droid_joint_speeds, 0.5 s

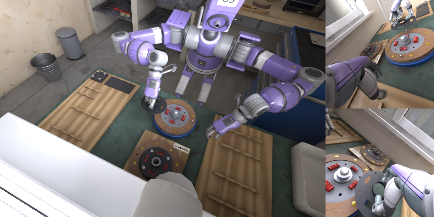R joints 114 56 -71 130 58 -85 64, 497 -141 91, 0 1 -100, 99 14 1, 25, tips 16 20 107, 16 76 108, 6 45 63, -11 43 56. L joints 142 65 -108 113 94 -48 1, 522 188 73, 0 0 -100, -69 72 0, 43, tips 14 -18 124, 23 -75 126, 6 -76 126, -10 -40 66. Torso joints 289. Base. Camera 960 51 730, -57 -17 -80, -39 92 7

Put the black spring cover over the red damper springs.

[0.07, -0.66, -0.16, -0.11, -0.18, -0.31, 0.44, 0.89, 0.000, 0.000, 0.000, 0.000, 0.000, 0.000, 0.000, 0.000, 0.000, 0.000, 0.000, 0.000, 0.01, 0.00, 0.00, 0.00, 0.00, -0.01, 0.00, 0.55, 0.000, 0.000, 0.000, 0.000, 0.000, 0.000, 0.000, 0.000, 0.000, 0.000, 0.000, 0.000, -0.004, 0.000, 0.000, 0.000]
